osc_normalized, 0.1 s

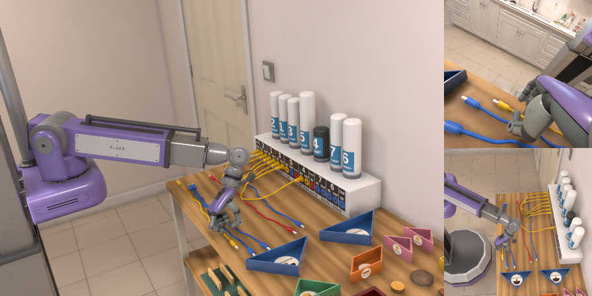R 438 -343 34, 10 -28 -96, -99 2 -11, 6, tips 17 30 105, 18 66 105, 6 36 87, -9 32 78, -18 32 70. Base. Camera -7 -1365 767, 38 85 -38, 89 -44 -11

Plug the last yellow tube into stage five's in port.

[-0.002, -0.019, -0.019, 0.000, 0.000, 0.000, 0.86, 0.000, 0.000, 0.000, 0.000, 0.000, 0.000, 0.000, 0.000, 0.000, 0.000, 0.000, 0.000, 0.000, 0.000, 0.000, 0.000, 0.000, 0.000]
